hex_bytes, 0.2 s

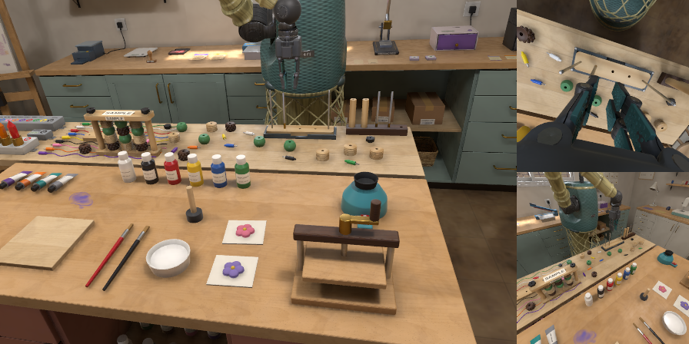R 77 424 1300, 0 100 0, 98 0 -20, 24. Base. Camera 1467, -4 51 86, 100 7 0

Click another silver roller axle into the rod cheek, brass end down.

811A597E2800800800C8F800800800
